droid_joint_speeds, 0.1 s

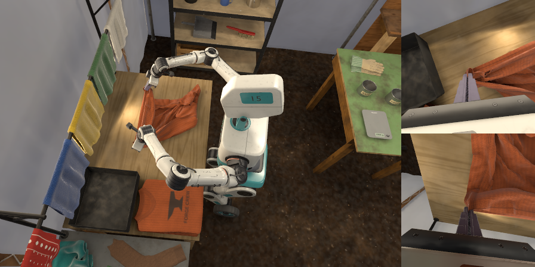R joints 92 44 -81 83 76 -80 31, 639 -267 941, 43 2 -90, -12 99 -3, 3. L joints 125 24 -127 89 -71 55 47, 586 119 940, 35 -10 -93, -17 -99 4, 3. Torso joints 282. Base. Camera 203 672 2304, 3 -46 -89, -98 -18 6

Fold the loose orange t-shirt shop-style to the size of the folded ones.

[0.16, 0.16, -0.11, 0.36, 0.10, -0.08, 0.25, 0.98, 0.19, 0.13, -0.02, 0.31, -0.05, -0.01, 0.19, 1.00, -0.003, 0.000, 0.000, 0.00]
